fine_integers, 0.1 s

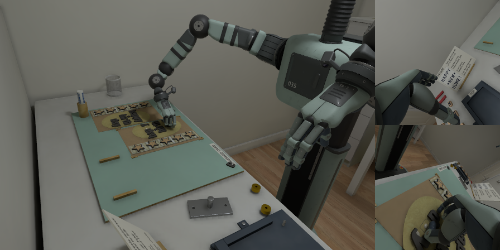R 436 -372 14, 0 0 -100, -3 100 0, 15, tips 14 20 90, 14 59 91, 5 37 59, -9 35 52. L 504 294 347, 0 0 -100, -100 0 0, 81, tips 13 10 103, 18 -89 104, 3 -89 105, -11 -90 102. Base. Camera 856 492 584, -44 -74 -50, -87 49 5
43578,-37202,1427,547,-31365,-32,1513,1446,2003,9035,1407,5856,9138,531,3696,5880,-862,3461,5233,50445,29441,34672,22202,-22202,-24,8060,1262,1029,10332,1774,-8898,10427,337,-8947,10526,-1055,-9014,10208,0,0,0

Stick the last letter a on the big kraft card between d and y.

43432,-36565,2526,684,-31356,-38,1534,1452,1996,9036,1414,5884,9135,532,3663,6197,-864,3389,5496,50425,29431,34686,22194,-22194,-4,8060,1260,1028,10332,1774,-8898,10427,337,-8947,10526,-1056,-9014,10208,-3,-3,-2
